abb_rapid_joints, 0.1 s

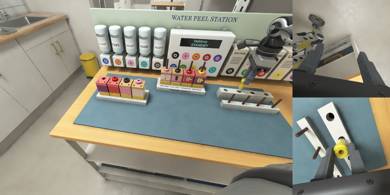R joints 87 84 -86 72 -90 91 -60, 376 -597 120, 0 0 -100, 74 -67 0, 26. L joints 90 112 -57 130 113 -115 -48, 200 419 255, 0 0 -100, 95 33 0, 64. Torso joints 420. Base. Head -20 45. Camera 116 -28 445, 67 -24 -71, -34 -94 0
T_ROB_R: MoveAbsJ [87.2,84.3,-85.7,71.8,-90.5,91.3,-60.3], vmax, fine, tool0;
T_ROB_R: g_MoveTo 26.2;
T_ROB_L: MoveAbsJ [89.8,111.6,-56.5,129.7,113.0,-114.9,-47.6], vmax, fine, tool0;
T_ROB_L: g_MoveTo 64.4;
Set_torso [419.8];
Set_base [0.0,0.0,0.0];
Set_head [-20.0,44.9];

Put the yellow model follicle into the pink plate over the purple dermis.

T_ROB_R: MoveAbsJ [91.9,81.5,-81.3,74.7,-92.3,100.4,-54.7], vmax, fine, tool0;
T_ROB_R: g_MoveTo 16.4;
T_ROB_L: MoveAbsJ [89.8,111.6,-56.6,129.6,113.0,-114.8,-47.7], vmax, fine, tool0;
Set_head [-19.9,44.9];
